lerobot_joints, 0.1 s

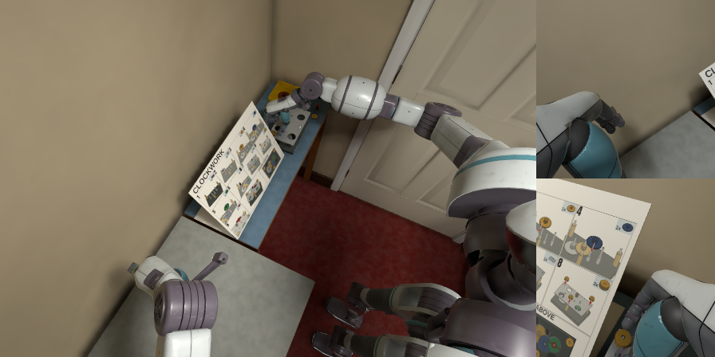R joints 28 55 -19 87 78 -54 -3, 677 -450 891, -5 32 -95, 98 19 2, 17, tips 18 32 153, 23 82 155, 9 56 79. L joints 81 66 -67 128 55 -80 61, 596 249 1148, 0 0 -100, -100 0 0, 119, tips 21 14 152, 30 -130 154, 6 -130 154. Torso joints 553. Base. Camera 347 257 1897, 21 -43 -88, -88 -47 2
{"right_j1.pos": 28.3, "right_j2.pos": 55.0, "right_j3.pos": -18.9, "right_j4.pos": 87.2, "right_j5.pos": 77.7, "right_j6.pos": -53.7, "right_j7.pos": -3.4, "right_grip.pos": 14, "right_thumb_x.pos": 18.2, "right_thumb_y.pos": 31.7, "right_thumb_z.pos": 153.1, "right_index_x.pos": 23.3, "right_index_y.pos": 81.5, "right_index_z.pos": 155.2, "right_middle_x.pos": 8.8, "right_middle_y.pos": 56.1, "right_middle_z.pos": 78.6, "left_j1.pos": 81.4, "left_j2.pos": 65.7, "left_j3.pos": -67.4, "left_j4.pos": 128.4, "left_j5.pos": 54.8, "left_j6.pos": -80.4, "left_j7.pos": 61.2, "left_grip.pos": 100, "left_thumb_x.pos": 21.4, "left_thumb_y.pos": 13.6, "left_thumb_z.pos": 151.9, "left_index_x.pos": 29.9, "left_index_y.pos": -129.7, "left_index_z.pos": 153.6, "left_middle_x.pos": 5.8, "left_middle_y.pos": -130.2, "left_middle_z.pos": 154.5, "t1.pos": 553.4, "forward.pos": 0.0, "left.pos": 0.0, "turn_left.pos": 0.0}

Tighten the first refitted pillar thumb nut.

{"right_j1.pos": 28.3, "right_j2.pos": 55.0, "right_j3.pos": -18.8, "right_j4.pos": 87.1, "right_j5.pos": 77.9, "right_j6.pos": -53.6, "right_j7.pos": -3.6, "right_grip.pos": 14, "right_thumb_x.pos": 16.9, "right_thumb_y.pos": 32.5, "right_thumb_z.pos": 153.1, "right_index_x.pos": 23.2, "right_index_y.pos": 81.7, "right_index_z.pos": 155.2, "right_middle_x.pos": 8.8, "right_middle_y.pos": 56.2, "right_middle_z.pos": 78.6, "left_j1.pos": 81.4, "left_j2.pos": 65.7, "left_j3.pos": -67.4, "left_j4.pos": 128.3, "left_j5.pos": 54.8, "left_j6.pos": -80.4, "left_j7.pos": 61.2, "left_grip.pos": 100, "left_thumb_x.pos": 21.4, "left_thumb_y.pos": 13.5, "left_thumb_z.pos": 151.9, "left_index_x.pos": 29.9, "left_index_y.pos": -129.6, "left_index_z.pos": 153.6, "left_middle_x.pos": 5.8, "left_middle_y.pos": -130.1, "left_middle_z.pos": 154.5, "t1.pos": 553.4, "forward.pos": 0.0, "left.pos": -0.1, "turn_left.pos": 0.0}
